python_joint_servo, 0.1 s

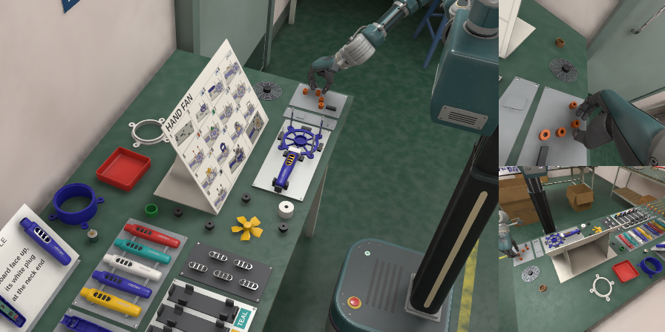R joints 63 72 -105 120 16 -60 100, 433 -289 785, 0 0 -100, 94 -35 0, 22, tips 15 28 124, 24 65 126, 6 65 125, -10 40 66, -21 39 60. Torso joints 707. Base. Camera 194 1232 1963, 20 -67 -72, -94 -34 5
arm.servo_j([1.106, 1.265, -1.839, 2.098, 0.284, -1.040, 1.741])
arm.gripper.move(0.022)
arm.move_thumb(0.015, 0.028, 0.124)
arm.move_index(0.024, 0.065, 0.126)
arm.move_middle(0.006, 0.065, 0.125)
arm.move_ring(-0.010, 0.040, 0.066)
arm.move_little(-0.021, 0.039, 0.060)
torso.move(0.707)
base.move(0.000, 0.000, 0.000)

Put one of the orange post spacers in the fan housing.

arm.servo_j([1.080, 1.248, -1.841, 2.071, 0.256, -1.027, 1.764])
arm.move_thumb(0.015, 0.028, 0.125)
arm.move_middle(0.006, 0.065, 0.126)
